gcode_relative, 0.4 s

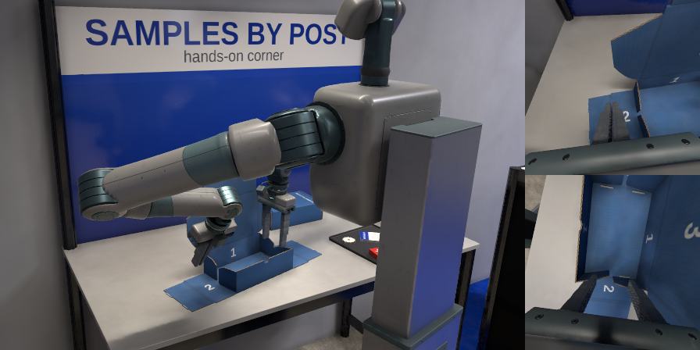R 470 -109 882, 3 0 -100, 100 0 3, 71. L 478 194 898, 52 1 -86, 0 -100 -1, 4. Base. Camera -625 965 1589, 70 -65 -30, -67 -74 3

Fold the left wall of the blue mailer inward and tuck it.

T1 G91 G1 X0.0 Y0.0 Z0.0 A0.0 B0.0 C0.0 S72.2
T2 G91 G1 X-6.8 Y53.9 Z-32.5 A-0.2 B15.9 C0.3 S0.0
